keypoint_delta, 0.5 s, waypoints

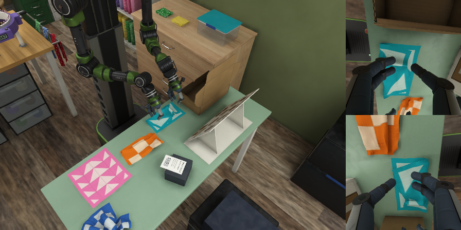R -72 1111 921, 7 99 -8, -69 10 71, 30, tips 0 -24 145, 12 23 146, -12 24 146. L 45 1110 1048, 8 99 -7, 69 -11 -71, 30, tips 0 24 145, 12 -24 146, -12 -23 146. Base. Camera 1204, 2 77 64, 100 -2 0

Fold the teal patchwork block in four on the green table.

R538548484474507529495497507t500508501i500491501m500492501 L520548477472507528493497507t500492501i500508501m500509501 B500500500
